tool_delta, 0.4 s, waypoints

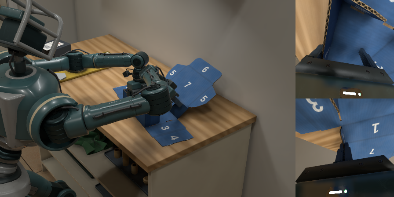R 124 885 1510, 57 77 28, -45 0 90, 3. L -29 945 1582, 2 99 -16, 83 7 56, 96. Base. Camera 964, 0 50 87, 100 0 0

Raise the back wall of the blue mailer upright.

R541502494499494499497 L502503508503501497496 B500500500
